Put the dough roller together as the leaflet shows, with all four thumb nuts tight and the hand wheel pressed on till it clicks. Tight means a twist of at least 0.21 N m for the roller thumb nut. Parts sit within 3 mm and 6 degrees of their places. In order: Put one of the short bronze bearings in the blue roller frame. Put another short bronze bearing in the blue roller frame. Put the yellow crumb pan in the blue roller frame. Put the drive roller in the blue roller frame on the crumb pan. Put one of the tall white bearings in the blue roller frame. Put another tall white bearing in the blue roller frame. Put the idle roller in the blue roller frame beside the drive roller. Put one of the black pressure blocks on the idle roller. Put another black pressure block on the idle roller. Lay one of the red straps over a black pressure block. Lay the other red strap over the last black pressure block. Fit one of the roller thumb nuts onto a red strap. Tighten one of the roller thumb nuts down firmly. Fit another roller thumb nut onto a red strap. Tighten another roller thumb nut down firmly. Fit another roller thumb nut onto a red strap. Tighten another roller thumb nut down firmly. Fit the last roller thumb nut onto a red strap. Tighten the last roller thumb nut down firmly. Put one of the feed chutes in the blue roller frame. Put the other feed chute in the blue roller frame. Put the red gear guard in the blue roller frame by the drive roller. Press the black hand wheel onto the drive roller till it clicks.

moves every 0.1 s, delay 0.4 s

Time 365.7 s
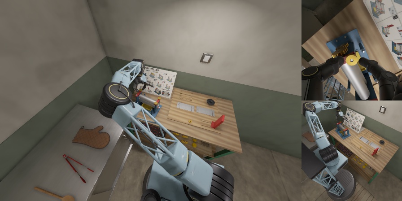C552 R476679429500600501580500560035t500470675i530624657m500527678r470623658e466581315 E517552

R501499500500458500500
R501500500500458500500r500503497e505500506
R501500500500457500500
R501500500500456500500e506500507
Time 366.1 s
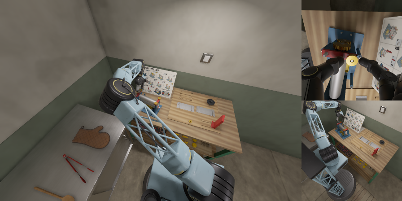C552 R476680429500600501536499593035t500470675i530624657m500527678r470623659e470576316 E517552

R501500500500455500500
R501500500500456500500e506501507
R501500499500456500500
R501501499500456500500e505502507
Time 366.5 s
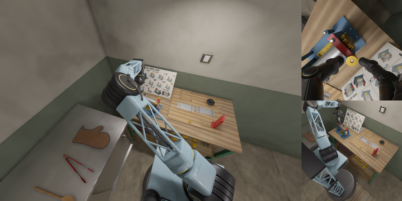C552 R475679429500600500465500594035t500470675i530624657m500527678r470623659e474571318 E517552

R501500500500456500500
R501500500500456500500e506502508
R501500499500456500500
R501501498500456500500e506502508
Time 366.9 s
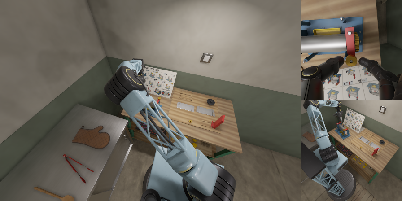C552 R475679429500600500414500551035t500470675i530624657m500527678r470622659e479566320 E517552

R501500499500455500500
R502500499500455500500e506502509
R502500499500454500500
R501500499500454500500e507503509
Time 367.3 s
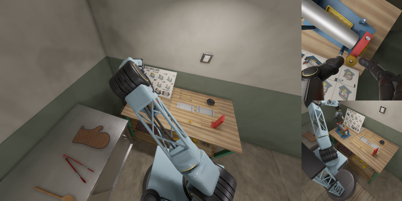C552 R475679429500600500401500487035t500469675i530624657m500527678r470622659e484562322 E517552

R501500499500455500500
R501500499500459500500e505505508
R502500500500466500500
R501501499500480500500
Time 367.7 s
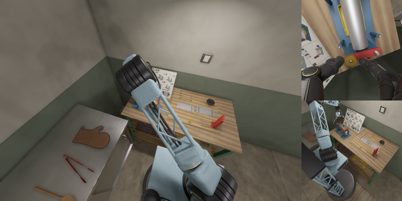C552 R475680429501600500432501427035t500469675i530624657m500527678r470622659e490558324 E517552

hold
hold
hold
Rt500503501m500496500r500502498
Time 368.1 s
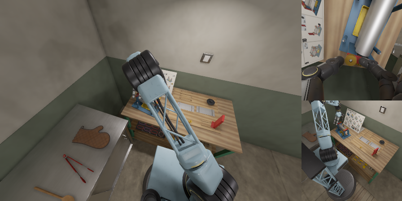C552 R475679429501600501481501402035t500469675i530624657m500527678r470622659e496555326 E517552

R502500500500502501500t500504501m500494500
R502500500499503501500t500504500
Rt500501500m500494500
R501501499500503500500t500502499m500498499
R501500499500506500500t500505498i500498501m500493497r500502498
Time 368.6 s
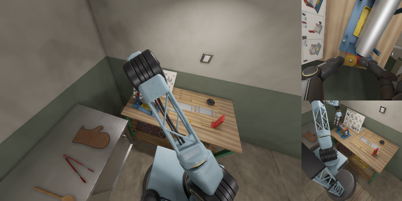C552 R475679428501600501483501401034t500470675i530624657m500527678r470622659e497554326 E517552

R501500499500512500500t500508498i500494505m500489496r500498501
R502501500500520500500t500511497i500493506m500487495r500494505e483515500
R502500500500529500500t500510497i500492506r500493505
R502500500500538500500i500492506r500494504e479519498
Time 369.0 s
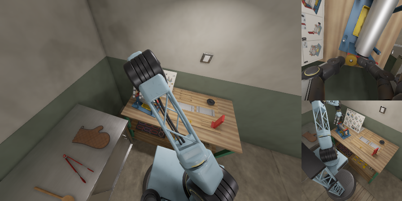C552 R475679429500600500479500402027t500472676i530624657m500522679r470621660e497554327 E517552

R502500500500544500500i500492506r500496503
R502500499500545500500i500492505m500487496r500499500e478521497
R502500499500545500500i500492505
R502500499500545500500i500492505r500501499e479521498
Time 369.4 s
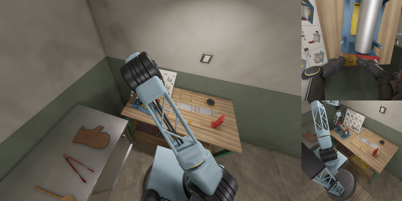C552 R475680429500600500452500412024t500473676i530617663m500521678r470614666e494556326 E517552

R502500499500545500500i500492505r500494503
R502501499500545500500i500493504r500493504e480521498
R502501499500545500500
R502500499499545500500t500508498m500486495r500494503e481523498
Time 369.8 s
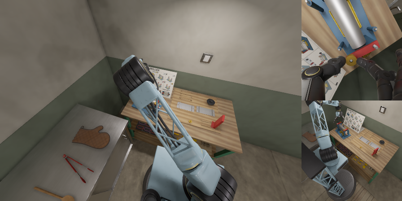C552 R475679429500600500408500461024t500474676i530607670m500521678r470607670e488560323 E517552

R502500499499545500500
R502501500500544500500e483523498
R503501500500544500500i500498500r500497501
R503500499500544500500e484522498
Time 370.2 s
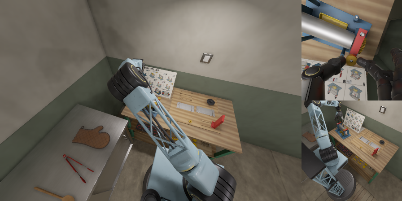C552 R475679429500600500404500527024t500474675i530599675m500521678r470602673e482564321 E517552

R503501499500543500500i500498501r500497501
R502501499500543500500e485522498
R503500499500543500500
R503501498500543500500e486522498
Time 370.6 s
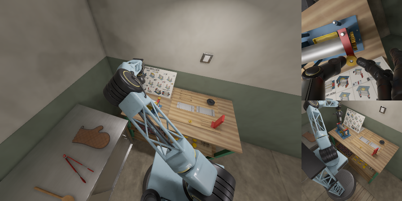C552 R475679429499600500441500581023t500475675i530597675m500521678r470597675e477569319 E517552

R502501498500543500500
R502500498500544500500e487522498
R502500498500544500500
R502501498500542500500e489521499
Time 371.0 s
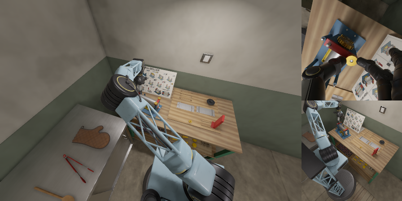C552 R475679429499600500503500600023t500475676i530596676m500522678r470594676e472574317 E517552

R502501498500542500500
R502500498500542500500e490520499
R501501498500542500500
R501501498500541500500e490522499
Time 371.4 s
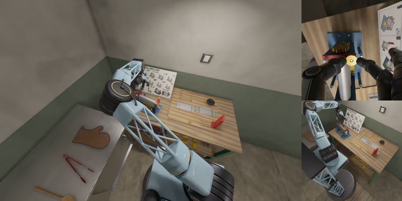C552 R476679429500600501563500577023t500475676i530596676m500521678r470594676e468578316 E517552

R501500499500541500500
R501501498500542500500e492521501
R501501499500542501500
R501501499500542500500e494519501
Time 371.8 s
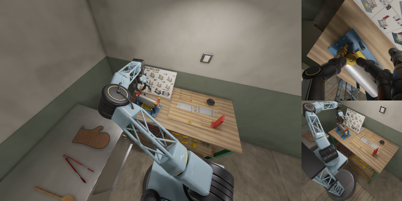C552 R476679429500600501597500525023t500475676i530596676m500521678r470594676e465583314 E517552

R501501499499542500500
R500501499499541500500e495520503
R501500499500541500500
R500501499500542500500e495519501
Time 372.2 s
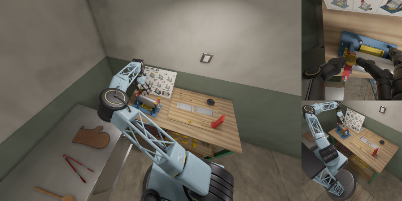C552 R475679428500600501593500464022t500475676i530596676m500521678r470594676e462588314 E517552

R501500499500540500500
R501500499500536500500e496517502
R501501499500525500500
R501501500500511500500
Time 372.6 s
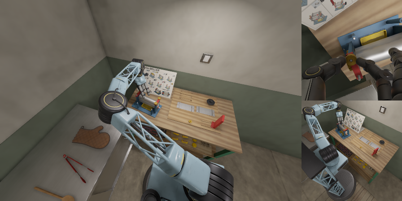C552 R475679428500600500554500416022t500474676i530596676m500520678r470594676e461592313 E517552

hold
hold
Rt500506498i500499500m500492497
R501500499500498500500t500502499i500499500m500498499
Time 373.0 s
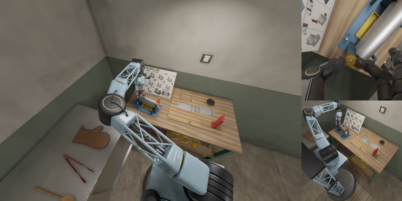C552 R475679428501600501509500400022t500474676i530596676m500520678r470594676e459596313 E517552

R501500499500495500500t500499500i500501500m500501500
R501501499500489500500i500501500
R502501499500481500500t500499500
R502501499500470500500t500499500m500501500e510481506
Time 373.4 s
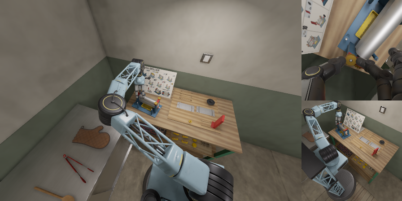C552 R475679428501600501504501400023t500474676i530595676m500520678r470594676e459596313 E517552

R502500499499461500500t500497500m500503500e521461509
R502498499500456501500t500496500m500504500e528454512
R503498500500455501500e533456514
R501499500501455500500t500499500i500513493m500504500r500514493e532464515
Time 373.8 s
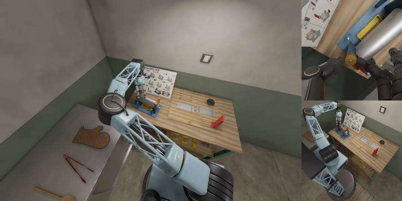C552 R475679428501600501520501402026t500472676i530596676m500522678r470594676e460594313 E517552

R501499500501455500500t500502500i500517490r500517491
R501499499501456500500i500516490r500517490
R501500499500456500500i500514490r500516489
R502500500500456500500i500513490r500513490
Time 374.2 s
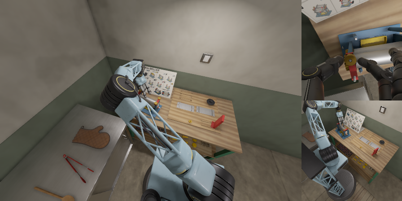C552 R476680428500600500579500439034t500468676i530596676m500526678r470595676e472573317 E517552

R503500501500456500500i500510492r500509492
R502500500500455500500r500505496e508502509
R502500500500455500500
R501501499500455501500i500501499
